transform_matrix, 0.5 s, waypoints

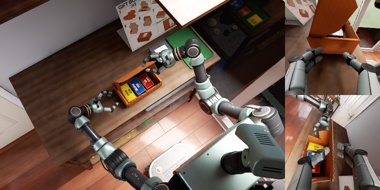R 583 -51 1122, 37 79 -48, 79 1 62, 16, tips 0 -16 146, 12 17 147, -12 17 147. L 611 158 921, 1 -88 -47, -100 -1 0, 52, tips 0 35 146, 12 -34 147, -12 -34 147. Base. Camera 191 260 2089, 28 -20 -94, -58 -82 1
right matrix: -0.495 0.787 0.368 0.583 0.608 0.011 0.794 -0.051 0.621 0.616 -0.484 1.122; gripper: 0.016; thumb: 0.000 -0.016 0.146; index: 0.012 0.017 0.147; middle: -0.012 0.017 0.147
left matrix: 0.005 -1.000 0.008 0.611 -0.469 -0.009 -0.883 0.158 0.883 0.001 -0.469 0.921; gripper: 0.052; thumb: 0.000 0.035 0.146; index: 0.012 -0.034 0.147; middle: -0.012 -0.034 0.147
base: 0.000 0.000 0.000

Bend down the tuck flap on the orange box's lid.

right matrix: -0.494 0.786 0.372 0.589 0.610 0.009 0.792 -0.037 0.619 0.618 -0.484 1.114; gripper: 0.000; thumb: 0.000 -0.005 0.146; index: 0.012 0.007 0.147; middle: -0.012 0.006 0.147
left matrix: 0.003 -1.000 0.018 0.611 -0.464 -0.017 -0.886 0.156 0.886 -0.006 -0.464 0.921; gripper: 0.126; thumb: 0.000 0.086 0.138; index: 0.012 -0.086 0.139; middle: -0.012 -0.086 0.139
